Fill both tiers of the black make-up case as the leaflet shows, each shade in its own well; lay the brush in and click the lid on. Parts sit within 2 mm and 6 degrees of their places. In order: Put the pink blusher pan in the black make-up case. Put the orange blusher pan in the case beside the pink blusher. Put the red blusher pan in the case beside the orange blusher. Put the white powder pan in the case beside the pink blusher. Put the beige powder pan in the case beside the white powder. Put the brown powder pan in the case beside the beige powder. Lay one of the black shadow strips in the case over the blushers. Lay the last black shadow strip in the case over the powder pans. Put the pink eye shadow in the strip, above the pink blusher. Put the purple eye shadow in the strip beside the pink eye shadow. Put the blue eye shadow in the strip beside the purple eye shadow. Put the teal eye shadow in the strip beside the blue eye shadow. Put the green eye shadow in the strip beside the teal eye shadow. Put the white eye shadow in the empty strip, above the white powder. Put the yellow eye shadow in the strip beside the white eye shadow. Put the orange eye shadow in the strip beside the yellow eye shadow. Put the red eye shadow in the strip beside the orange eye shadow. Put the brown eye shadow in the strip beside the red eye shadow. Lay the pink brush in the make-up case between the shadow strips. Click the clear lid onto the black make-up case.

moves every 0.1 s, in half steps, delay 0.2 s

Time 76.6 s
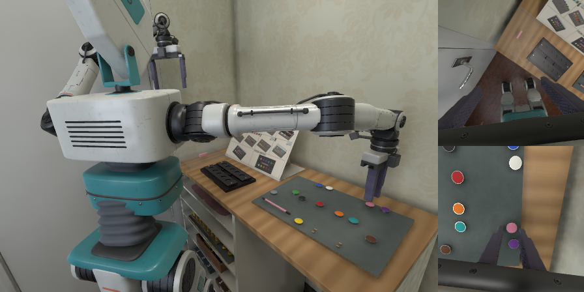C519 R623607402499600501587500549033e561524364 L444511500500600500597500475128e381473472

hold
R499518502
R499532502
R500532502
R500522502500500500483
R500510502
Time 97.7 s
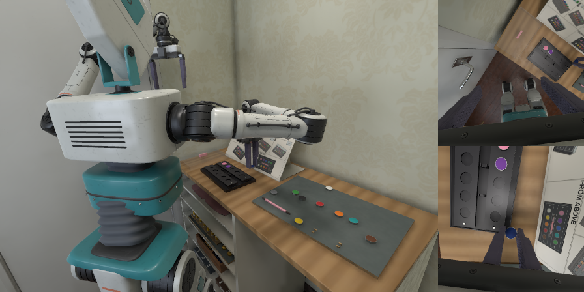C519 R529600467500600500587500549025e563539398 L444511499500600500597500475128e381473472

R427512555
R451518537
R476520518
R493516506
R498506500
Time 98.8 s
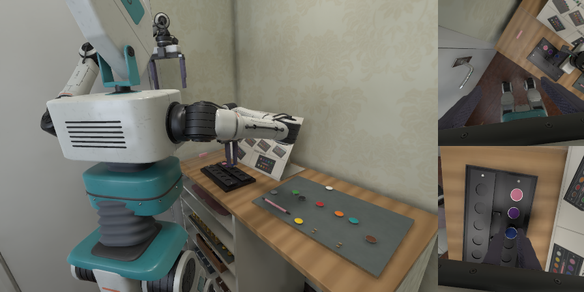C519 R510605482500600500587500549025e554547422 L444511499500600500597500475128e381473472

R500516502
R500516500
R500514498
hold
hold
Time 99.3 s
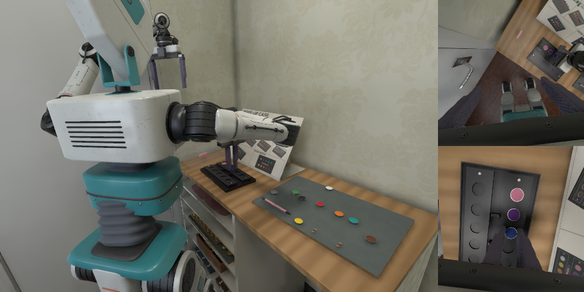C519 R510610482500600500587500549025e554549422 L444511500500600500597500475128e381473472

R500500502500500500510
R500500502500500500508
R500500500
hold
R502498500
R503480497
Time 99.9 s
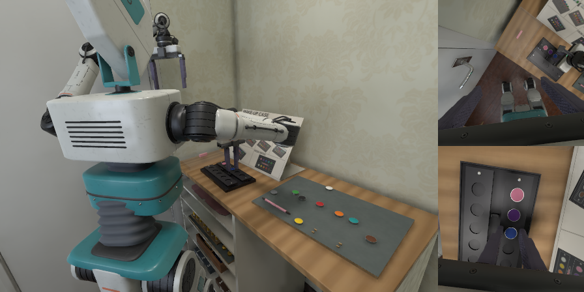C519 R510610482500600500587500549035e554550421 L444511500500600500597500475128e381473472

R508460492
R529456468
R552462442
R570476423
R580490415
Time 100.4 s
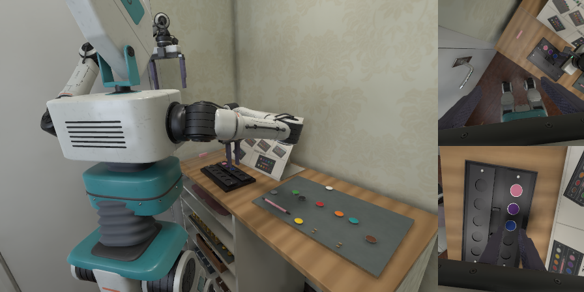C519 R513604479500600500587500549033e556546418 L444511500500600500597500475128e381473472

R581498410
R581500410
R581498410
R583500410
R583500410
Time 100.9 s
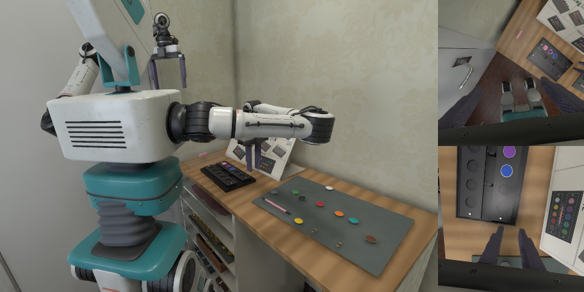C519 R534600455500600501587500549033e564535386 L444511499500600500597500475128e381473472

R583500410e468442403
R583500410e462450411
R583500410e458456422
R581500410
R581500410498500499500
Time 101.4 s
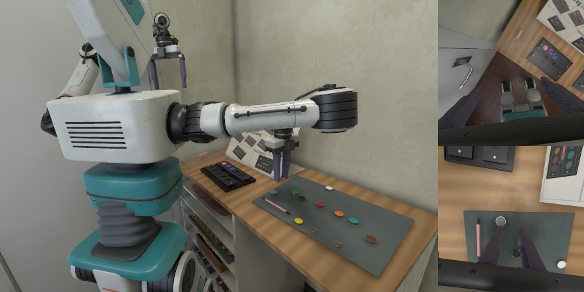C519 R557600430499600501587500549033e557518356 L444511500500600500597500475128e381474472

R583498410
R583500410
R583502410e476496471
R581504412
R573512418
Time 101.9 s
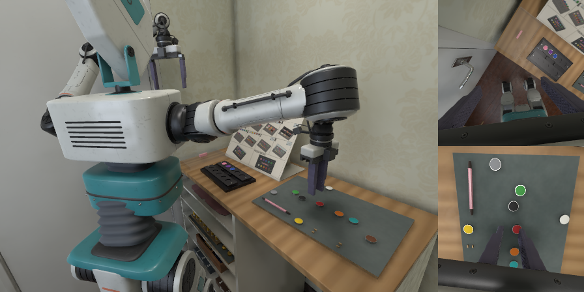C519 R580600404499600500587500549033e546509341 L444511500500600500597500475128e381474472

R563520431
R541526457
R518530481
R505520495
hold
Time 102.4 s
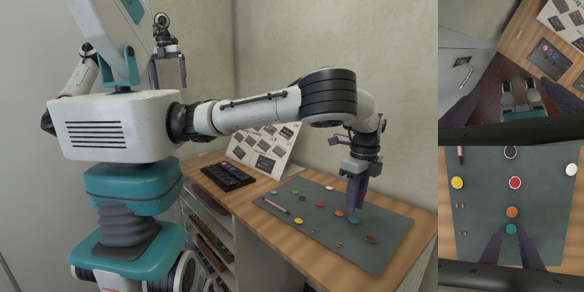C519 R597604384499600500587500549033e544511339 L444511499500600500597500475128e381473472

hold
hold
R500516502
R499532502
R499532502
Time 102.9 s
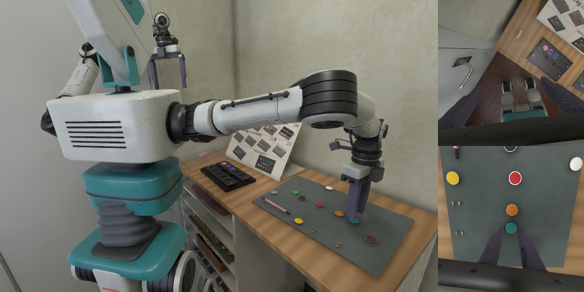C519 R598607384500600500587500549033e545511339 L444511500500600500597500475128e381473472

R500522500500500500484e504514501
Re499510496
R500502500
hold
hold
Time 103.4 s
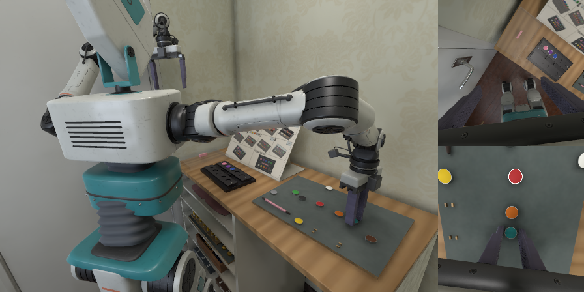C519 R598613384500600500587500549033e546514340 L444511500500600500597500475128e381474472

hold
R500496500
R499478502
R493456506
R474446527
